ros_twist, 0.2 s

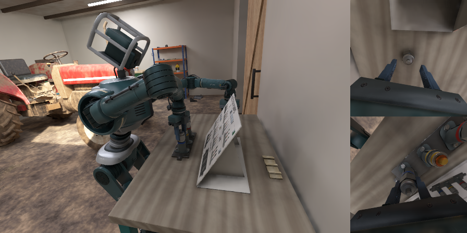R 300 -1 99, 0 0 -100, 46 89 0, 38. L 537 279 83, 0 0 -100, -98 18 0, 62. Base. Camera 510 -735 495, -28 89 -35, 96 27 -9

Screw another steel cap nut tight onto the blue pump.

right_twist: {linear: {x: 0.000, y: 0.000, z: 0.000}, angular: {x: 0.00, y: 0.00, z: 0.00}}
right_gripper: {position: 0.033}
left_twist: {linear: {x: 0.003, y: -0.004, z: -0.121}, angular: {x: 0.00, y: 0.00, z: 0.00}}
left_gripper: {position: 0.062}
cmd_vel: {linear: {x: 0.000, y: 0.000}, angular: {z: 0.00}}
